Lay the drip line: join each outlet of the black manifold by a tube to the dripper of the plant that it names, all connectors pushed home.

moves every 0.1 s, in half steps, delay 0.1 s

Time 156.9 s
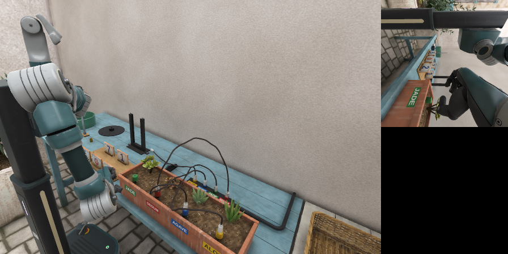C524 R433628399524563574420471552014t517527606i517567608m506544574r490540566l479539560e419526364

R463510592469512532500e561456559
R471514596469516532500
R476516600470518530500
R484516603471520528500
R491518606472524526500
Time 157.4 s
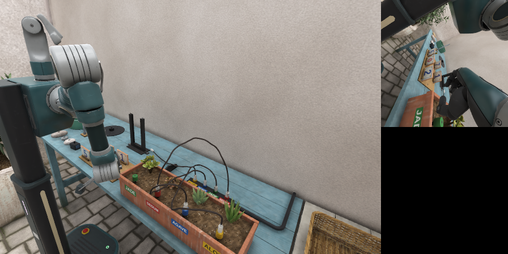C524 R425632422512586550437467571014t517527606i517567608m506544574r490540566l479539560e431518376

R496520606472526526500
R500522608475528527500
R506524609478530524500
R509524609480530523500
R514524610482532522500
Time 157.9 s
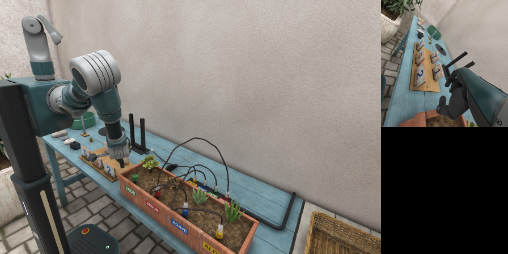C524 R425639449499596528465474590014t517527606i517567608m506544574r490540566l479539560e441526379

R519526609483532521500
R519524597486530518500
R518520585489526516500e523612484
R518520579491524515500
R524526590491526515500
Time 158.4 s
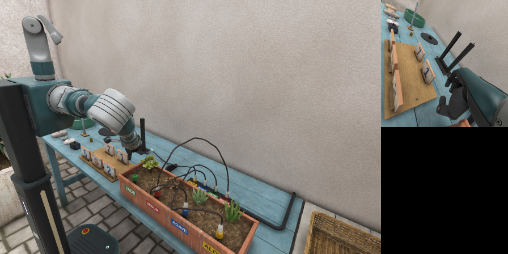C524 R429645472487598516492483598014t517527606i517567608m506544574r490540566l479539560e449553377

R528530602491530517500
R534532610491532517500
R538534612493532518500
R538536612495534519500
R539538609495534519500e545520620
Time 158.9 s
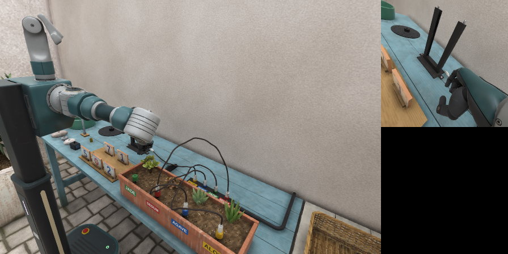C524 R438655502474596513523493597014t517527606i517567608m506544574r490540566l479539560e467566403

R538542605496534521500
R536546596497534520500
R532542584499528516500
R525542564500520510500
R514538545502512506500
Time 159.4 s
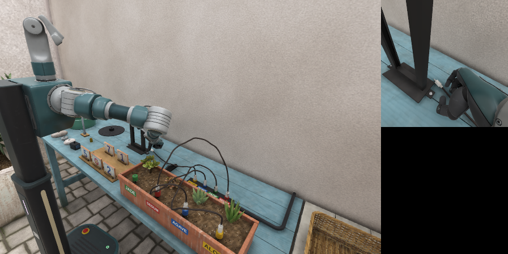C524 R446667524464592518545500589014t517527606i517567608m506544574r490540566l479539560e472575427

R505532526
R501520512
hold
hold
hold
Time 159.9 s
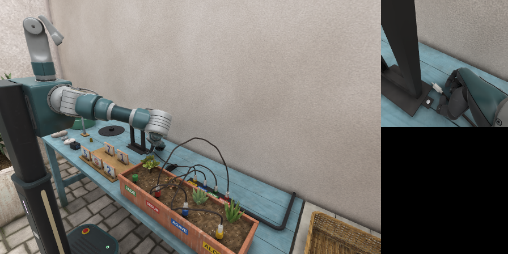C524 R447671527464591519546500589014t517527606i517567608m506544574r490540566l479539560e471579431

hold
hold
R496498495
hold
hold
hold
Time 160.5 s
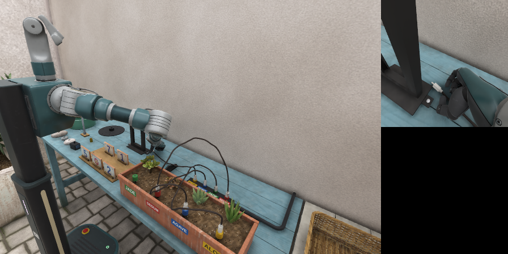C524 R447671526464591519546500589014t517527606i517567608m506544574r490540566l479539560e471579430

R494506505t500502500i500498500
R493512511i500498499
R493516508t501509497i502491496m500500498r500500498l500500498
R495516504t500502500i500499500m500500501r499500500l500500499
R494514502t500506498i501493498m500500499r500500499l500500499
R494510502t499497502i499502502m500500501r500500501l500500501
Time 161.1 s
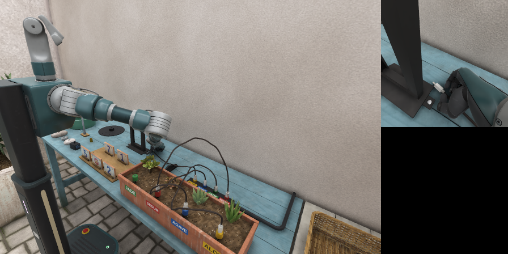C524 R446674528464591519546500589006t518532605i518563606m506543574r490540565l479539559e471582432

Rt500502499i500496499m500500499r500500499
Rt500497502i499503502m500500501r500500501
Rt500498501
hold
Rt500503500i500497500
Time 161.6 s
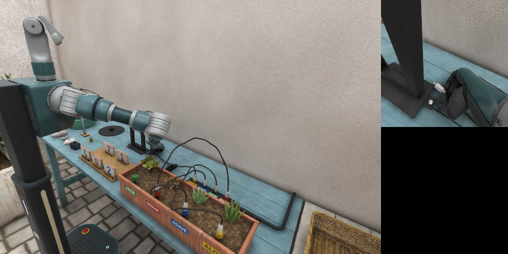C524 R445675528464591519546500589008t517530606i518563608m506543574r490540566l479539559e471583433

R499500498t500505500i501495500
Ri501495500
Rt500503500i501495500
Rt500498500i500499500
Rt500502498i500495498m500500499r500500499l500500499
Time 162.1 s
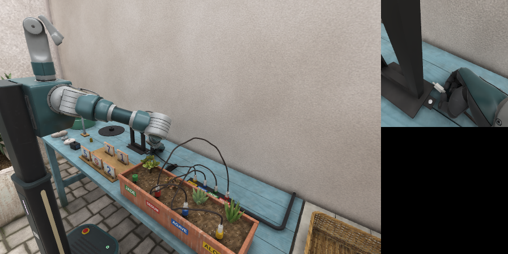C524 R446675528464591519546500589002t517534607i519559609m506543574r490540566l479539559e471583433

Rm500500498r500500498l500500498
R497500500t500504498m500500497
R497500500t500504499i501495498r500501498
Rt501504499i501495498m500500498r500501498l501500499
Rt501505498l501501499
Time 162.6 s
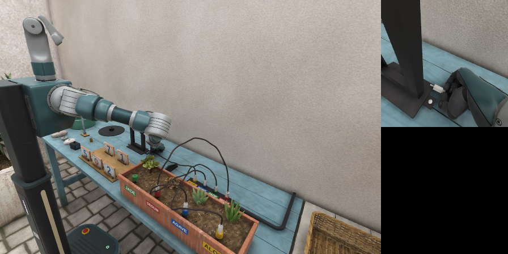C524 R446675528464591519546500589000t518536606i519555607m506543571r490541563l479539557e471583433

Rt501506498i501494497m500500498r500500498l500501498
Rt500506497m500500497r500500497
R497500500t500507497i501493496l500500498
R497502500i502492496m500500497r500500497l500501498
Rt501508496r500501498l501501498
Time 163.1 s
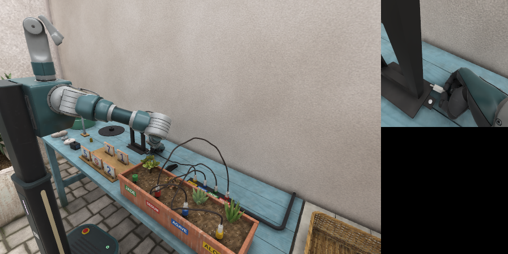C524 R446676528464591519546500589000t518537605i519555607m506543567r490541560l478540555e470583433

Rt501509496i502491495m500501498r500501498l500501498
Rt501510495i501490494m500501498
Ri500489494
Rt501511494i500489493
Rt502512494i499488493m500500501
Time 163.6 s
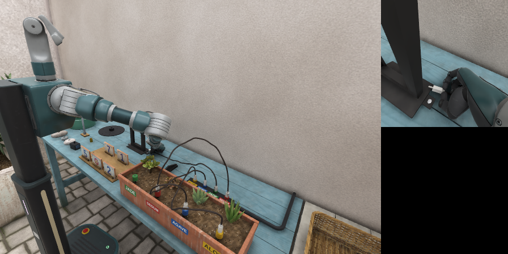C524 R446676528464591519547500589000t517537606i522554608m506544565r490542558l478541553e470583433

Rt502513493
Ri503488493
Rt503514492i503487492m500500499
Rr499501499l501500499
Rt503511494i502490494m500501498r499501498
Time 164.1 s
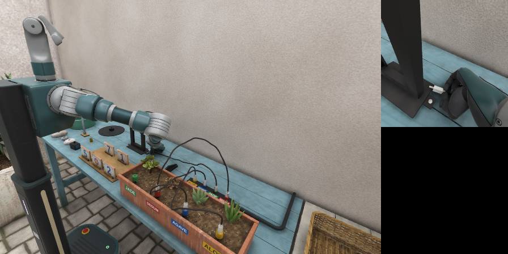C524 R446676528464591519546500589000t516537606i519554608m506544565r490542558l478541552e470583433

R497496500
R498480497t503512494i502489494l500500499
R499458493i501489493m500500499r500501499
R501436482509498488500t502511494i501490494
R501424472516494475500
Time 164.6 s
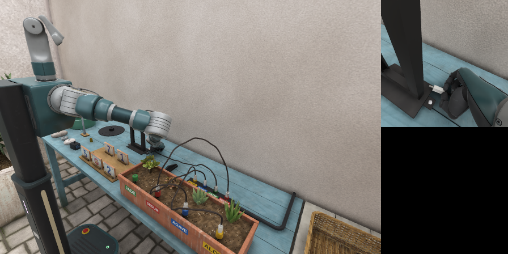C524 R446670528464591520546499589000t517537606i520554608m506545563r490543556l478541551e471579429

R501420462524492466500t503512493i502489493
R501418459528492461500t503515492i503487491
R502422453529494460500t503517490i503485490
R500422452528494458500t504519489i504483488
R500428447528494458500t504521487i504481486
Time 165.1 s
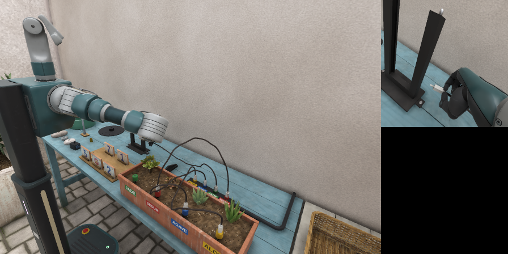C524 R448648517496591541533462586000t517538606i519554608m507545563r490543556l478541551e468574407

R498432446527496456500t504521486i504480485
R498436446529496455500t504522485i505479484
R497440444529498455500
R496444442527498456500
R498448441526500455500
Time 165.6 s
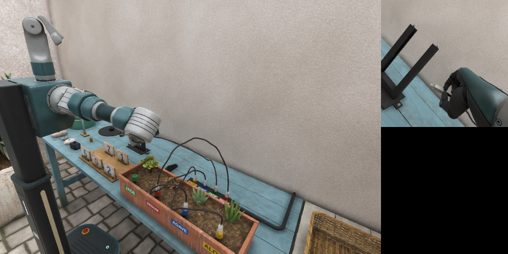C524 R450632504525576560513436576000t516538606i519554608m507545563r490543556l478541551e462563394

R498452441524502453500
R495456441523504454500
R495458438522506453500
R494460436522508453500
R494462434519510453500
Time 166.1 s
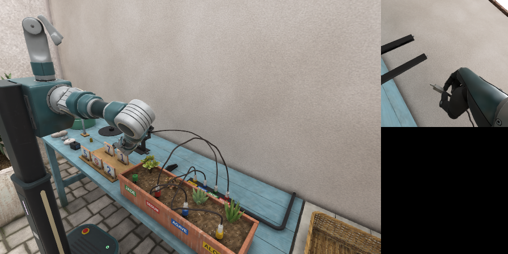C524 R450618489552546572485422561000t516538606i519554608m507545563r490543556l478541551e459557389

R495466431516512452500
R495468428512514450500e490490487
R492470425508516451500
R492472418503516452500
R491478413497518454500
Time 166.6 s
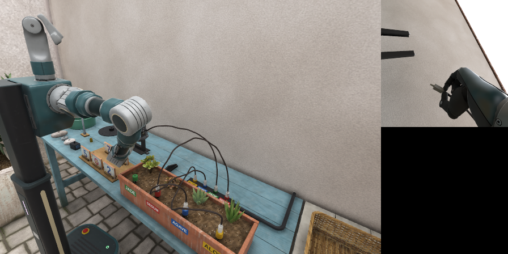C524 R450608471572510569458427555000t516538606i519554608m507545563r490543556l478541551e457553386

R489482410487518457500
R488488406478518459500
R485498403469516463500e471448482
R485508403464514470500
R485520405456510476500
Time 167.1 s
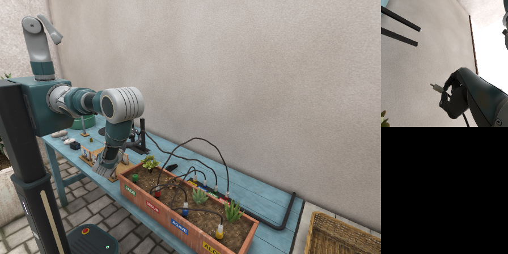C524 R447603446581493559445456571000t516538606i519554608m507545563r490543556l478541551e451541382

R484532411453506481500
R487546421450500488500
R491556433452498494500
R503562455462498497500e505506504
R512566476476498498500e514532502
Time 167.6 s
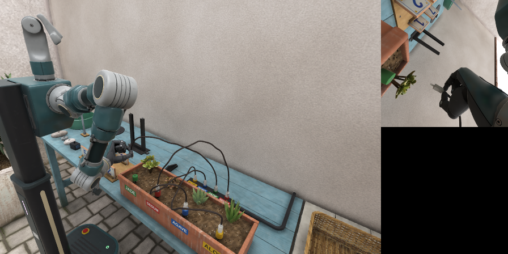C524 R444616424581508558442497581000t517538606i519554608m507545563r490543556l478541551e449535383

R518556494e525540509
R521540507i505480485e528538516
R513520510t504519488i504482487l500501500
Rt503515491i503485490m500500499r500501499l500501499
Rt502511494i502489493
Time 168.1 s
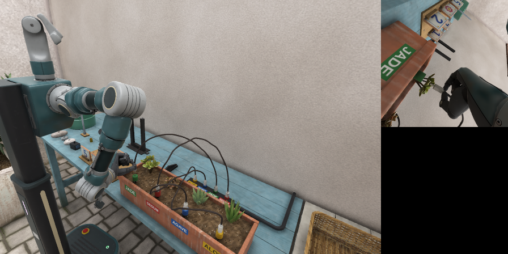C524 R448625424581510558442500581000t517538606i519554608m507545563r490543556l478542551e454543385

Rr500500499
hold
R500500503
hold
R499502506
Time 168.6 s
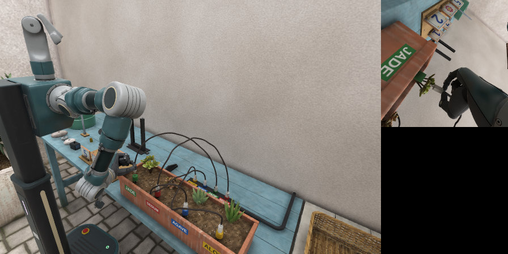C524 R448625424581510558442500581000t517537607i521554608m507545562r490543555l478542550e454542385

hold
hold
hold
hold
hold
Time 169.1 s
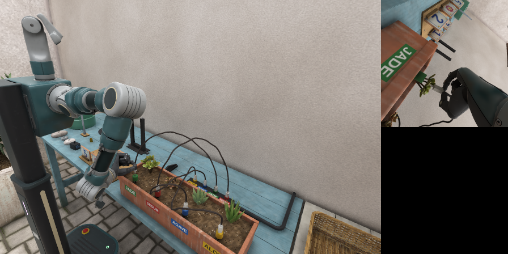C524 R448625424581510558442500581000t517537607i521554608m507545562r490543555l478542550e454543385

hold
hold
hold
hold
hold
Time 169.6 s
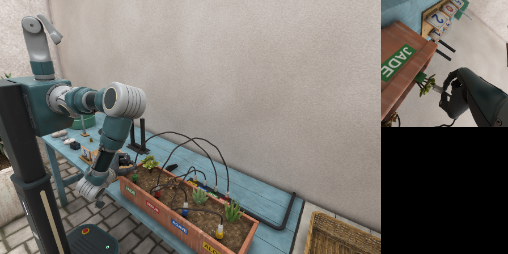C524 R448625424581510558442500581000t517537607i521554608m507545562r490543555l478542550e454543385

R497502502504500499500
R497506502509500498500t501510495i500490494m500500501r500500501l501500501e516532511
R495514504512500499500
R495520504510500500500
R497516502507500499500i499491495
Rt502509495
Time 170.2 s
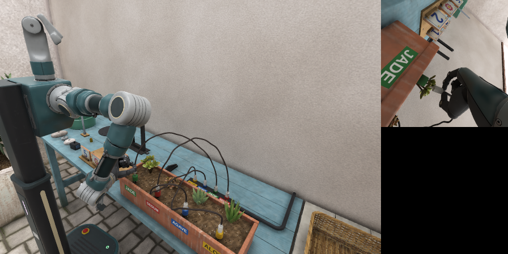C524 R447628425581505559442494581000t517537607i522553609m507545563r490543556l478542551e458552387

hold
hold
hold
R498498501506492501500e509508511
R498498501513484500500
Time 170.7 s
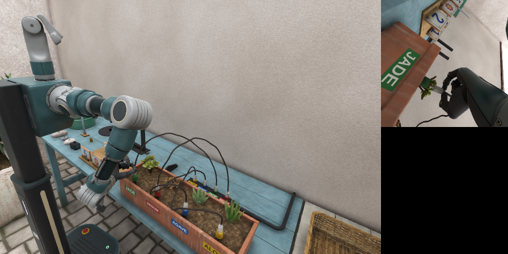C524 R447629425581505559441493581000t517537607i522553609m507545563r490543556l478542551e459553388

R498500501517480499500
R498500501517482499500
R497500502511488501500
hold
hold
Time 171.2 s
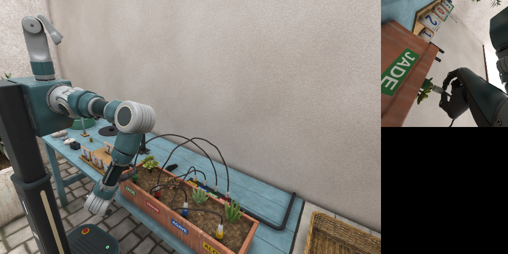C524 R447628425572497570431484570000t517537607i522553609m507545563r490543556l478542551e460557390

hold
hold
hold
hold
R497498500
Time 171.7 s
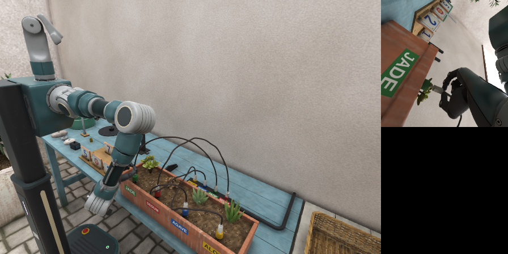C524 R447628425572497570431484570000t517537607i522553609m507545563r490543556l478542551e460557390

hold
hold
R498500501
hold
hold
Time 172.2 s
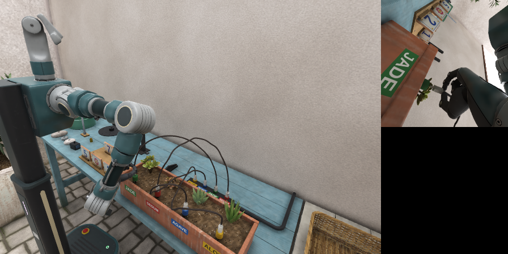C524 R447628425572497570431484570000t517537607i522553609m507545563r490543556l478542551e460557390

hold
R498502501
R500504503
R501506502
R498508501
R498510501
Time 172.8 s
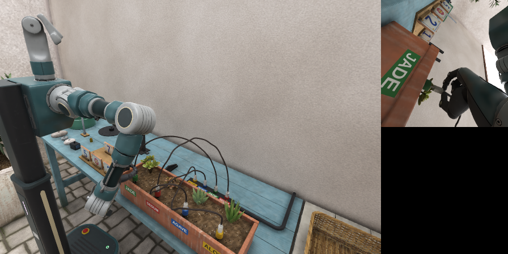C524 R447630425572497570431483570000t517537607i522553609m507545563r490543556l478542551e460559390

R498510501
hold
Rt502511494i499490493
Rt503513493i500488492
Rt503514492i500487491
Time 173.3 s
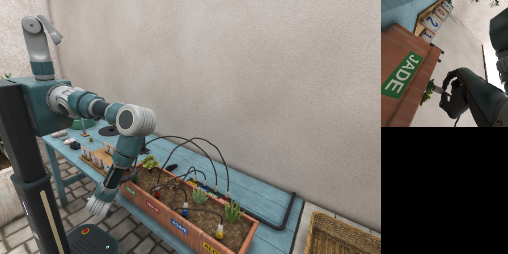C524 R447631425572497570431483570000t516537607i522553609m507545563r490543556l478542551e460560390

Rt503516490i500486490
Rt504514492i502486491
Ri503487491
Rt504517490i503484489
R498502501t505521486i504481485
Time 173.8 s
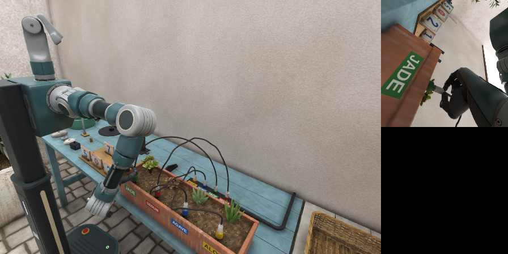C524 R447631425572497570431484570000t515538607i519554609m507545563r490543556l478542551e460560390

R500506500
R499512498t506522485i505479484
R500516497
R500518497t506522485
R500520497
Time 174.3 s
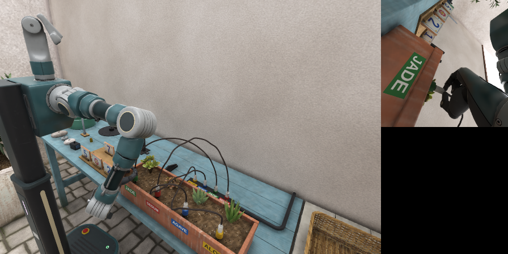C524 R447633424572497570431483570000t514538607i519554609m507545563r490543556l478542551e461563391

R502522499
R503522498
R503524498
Rt508521485i506477482
R503520500
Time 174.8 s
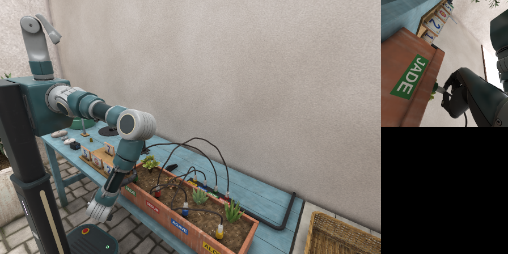C524 R447634424572497569431482570000t513540607i518556610m507545563r490543556l478542551e461565392

R503520500496500498500
hold
hold
hold
hold
hold
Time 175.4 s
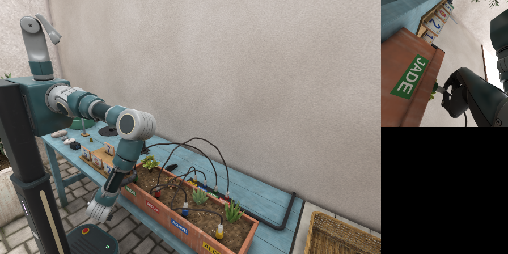C524 R447634424572497569431482570000t513540607i518556610m507545563r490543556l478542551e461565392

hold
hold
R501510502i506476481
R500500503t507515489i505481485m500500502r500499501l501499501
R500500503t505499497i501499494m500499506r500500503l501498504
R497500500499500498500t502482501i498518498m500499510r500498508l500499505
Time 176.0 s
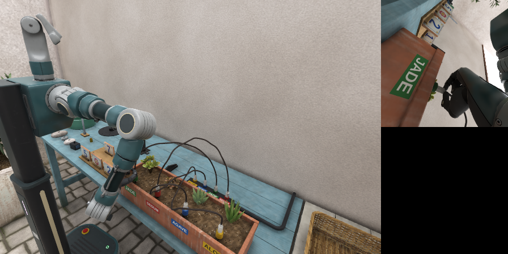C524 R447634424572498570431483571000t513540606i518556609m507545565r490543557l479541552e461564391

R486494488494494505500t502478502i498522499r500498505l501498507
R473482478488488514500t499476502i497521500m500500505r500499503l500499505
R463470475480482523500t500488500i499509499m500500503r500500502l500499503e496436498
R461462479476476528500t501496499i500502500r500500502e494418505
R466458486474472532500t501501499i500499500r500500502
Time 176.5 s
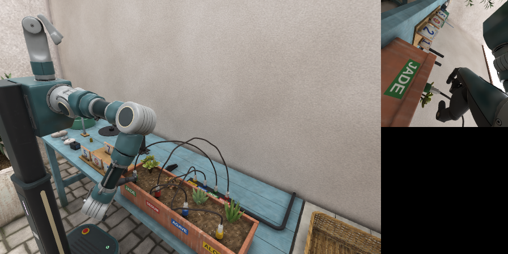C524 R442630419564514575427482566032t515515607i516579607m507544574r490541564l478539559e460552391

R475456491478470530500
R487456493490468520500r500499501
R497462492508470507500r500499501
R509478493524482489500
R518494494533494474500
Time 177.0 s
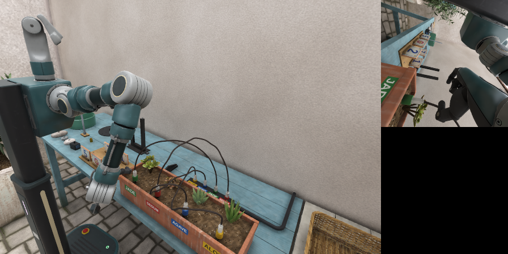C524 R438620417540525588415474546030t516516607i516578607m507544575r490540566l478539559e457538393

R521504494536502467500
R518508497533506467500
R510506500521506478500
hold
hold
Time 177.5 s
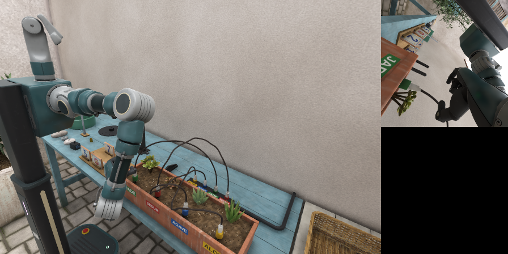C524 R442620416544496590411482543030t516516607i516578607m507544575r490540566l478539559e459549391

hold
B497500500
B487500500
R497500500 B474500500
B461500500
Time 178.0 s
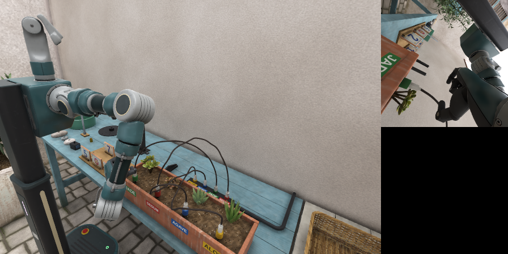C524 R441620414544497590411482543030t516516607i516578607m507544575r490540566l478539559e457549387

B452500499
B448500499
B449500500
B456500500
B466500500
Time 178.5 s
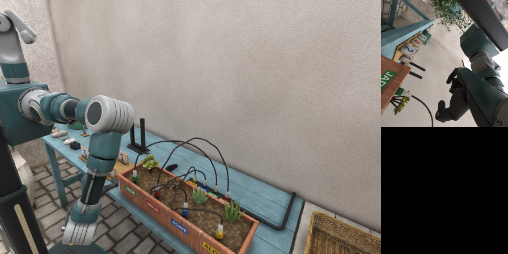C524 R428620391544496590411482543030t516516607i516578607m507544575r490540566l478539559e445549364

B480500500
hold
hold
hold
hold
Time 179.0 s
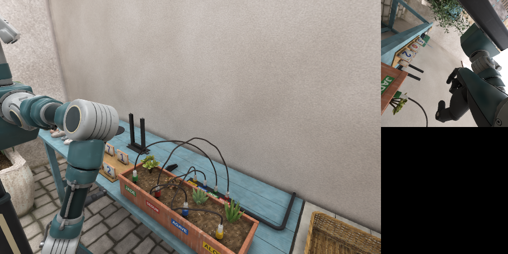C524 R426620386544497590411482543030t516516607i516578607m507544575r490540566l478539559e443549360

hold
hold
hold
hold
hold
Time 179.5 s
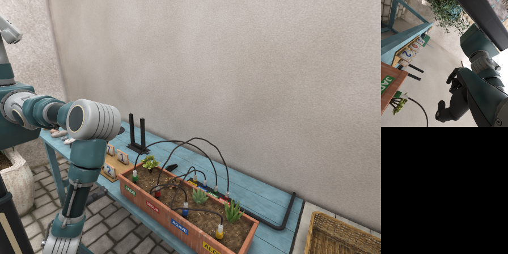C524 R425620385544497590411482543030t516516607i516578607m507544575r490540566l478539559e443549360

hold
hold
hold
hold
hold
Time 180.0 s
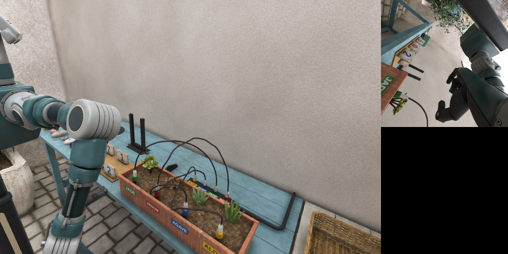C524 R425620385544497590411482543030t516516607i516578607m507544575r490540566l478539559e443549360

hold
hold
hold
hold
hold
